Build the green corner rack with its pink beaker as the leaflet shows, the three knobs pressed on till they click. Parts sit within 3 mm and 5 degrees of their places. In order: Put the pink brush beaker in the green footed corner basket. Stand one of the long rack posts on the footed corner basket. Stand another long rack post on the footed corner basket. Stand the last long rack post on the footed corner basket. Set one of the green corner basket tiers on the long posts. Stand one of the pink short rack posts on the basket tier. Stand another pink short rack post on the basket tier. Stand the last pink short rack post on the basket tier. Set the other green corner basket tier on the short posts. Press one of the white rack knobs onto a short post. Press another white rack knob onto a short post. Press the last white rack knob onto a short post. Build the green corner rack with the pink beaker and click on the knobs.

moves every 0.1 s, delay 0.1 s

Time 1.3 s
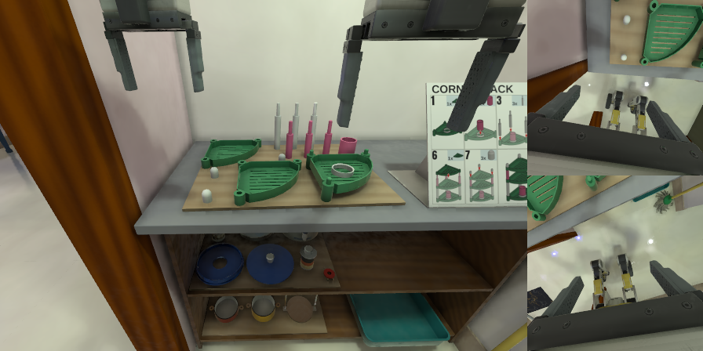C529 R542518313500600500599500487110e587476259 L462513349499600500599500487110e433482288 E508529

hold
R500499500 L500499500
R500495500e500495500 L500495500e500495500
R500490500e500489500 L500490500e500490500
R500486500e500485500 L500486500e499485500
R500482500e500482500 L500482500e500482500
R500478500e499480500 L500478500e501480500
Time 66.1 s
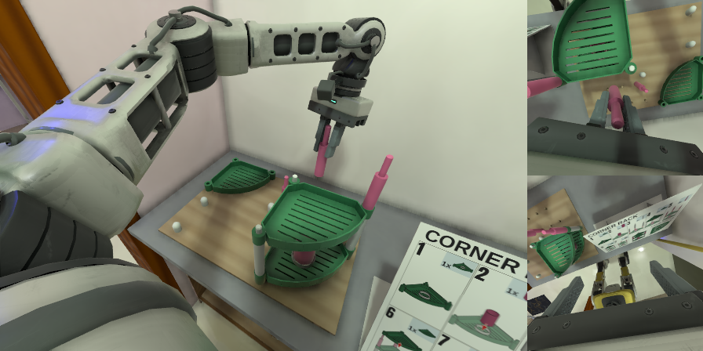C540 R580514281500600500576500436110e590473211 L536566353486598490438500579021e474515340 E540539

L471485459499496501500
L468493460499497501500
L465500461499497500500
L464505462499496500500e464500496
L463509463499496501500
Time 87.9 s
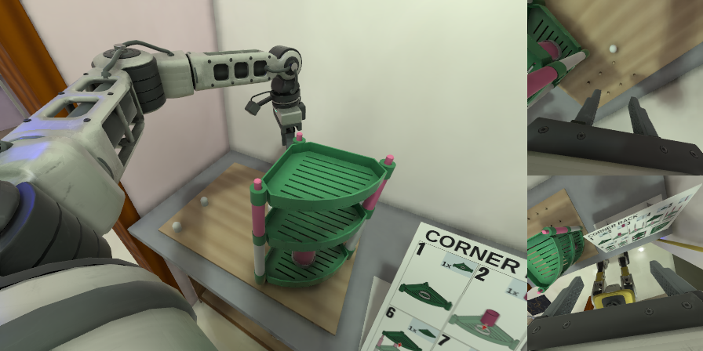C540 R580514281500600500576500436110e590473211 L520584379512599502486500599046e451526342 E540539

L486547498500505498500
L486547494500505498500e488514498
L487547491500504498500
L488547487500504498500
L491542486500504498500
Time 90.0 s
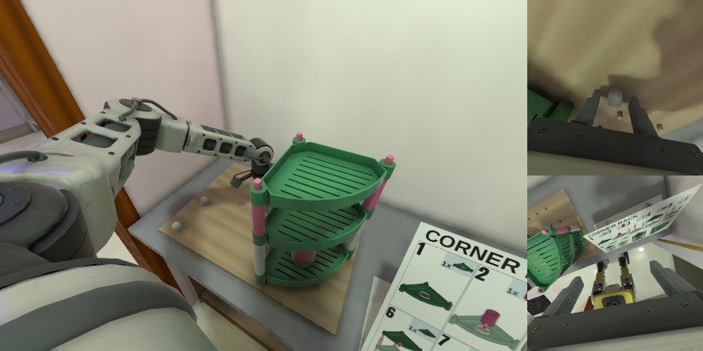C540 R580514281500600500576500436110e590473211 L510633372517598500500500600046e445545340 E540539

L500500500500500500460
L500500500500500500460
L500500500500500500478
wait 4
L500488501500501500500
L500474502500503500500
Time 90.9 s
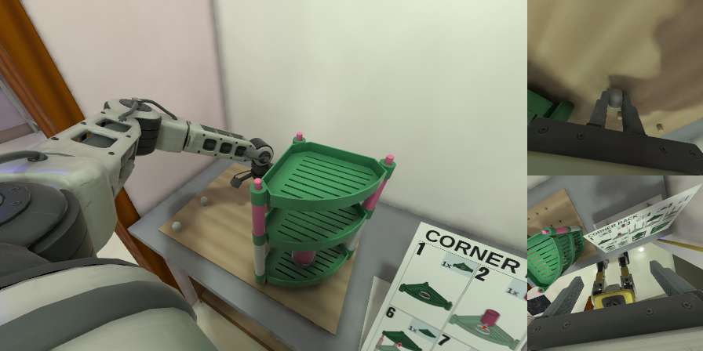C540 R580514281500600500576500436110e590473211 L510633372517598500500500600022e445545340 E540539

L500461505500505500500
L500454506500507500500e493481500
L500450507500508500500e494480500
L500449505500508500500
L501449504500508501500
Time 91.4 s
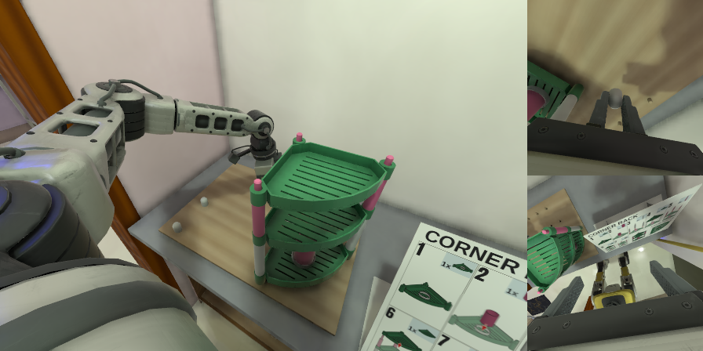C540 R580514281500600500576500436110e590473211 L510612374518598499510500600022e441537340 E540539

L502449503500508501500
L503450500499507500500
L503450498499507500500
L504450496500508500500
L506450494500508500500e506481500
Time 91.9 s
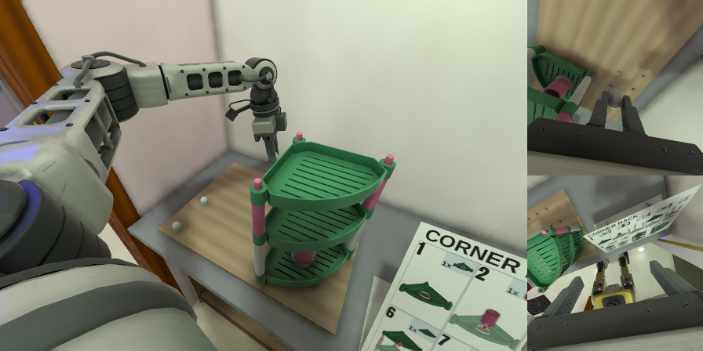C540 R580514281500600500576500436110e590473211 L511583375517598496524500597022e440529340 E540539

L507450490500508500500
L508452486500508501500
L510455481500508501500
L512459476499507500500
L514470470499507500500
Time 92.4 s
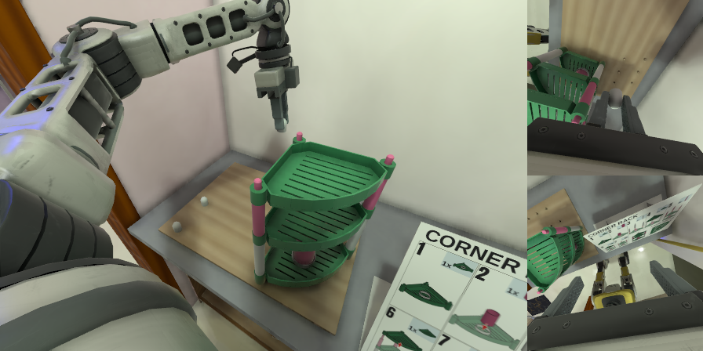C540 R580514281500600500576500436110e590473211 L515557368516599494539500592022e444519339 E540539

L514482466500507500500
L513494469500506500500
L510503475499504500500
L506505486499502500500
L502502495
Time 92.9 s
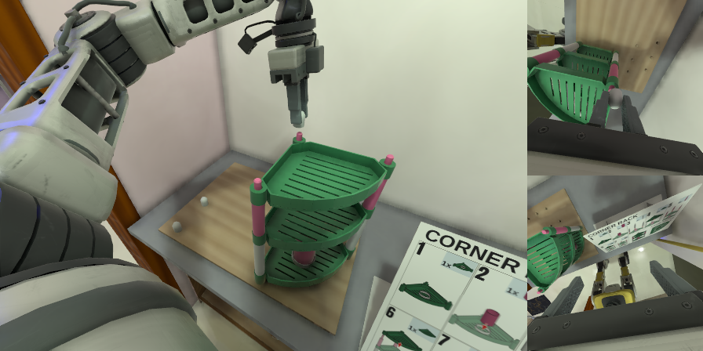C540 R580514281500600500576500436110e590473211 L522548353515599492549500587022e447516340 E540539

hold
hold
L499505501
L498509501499500499500
L498510501
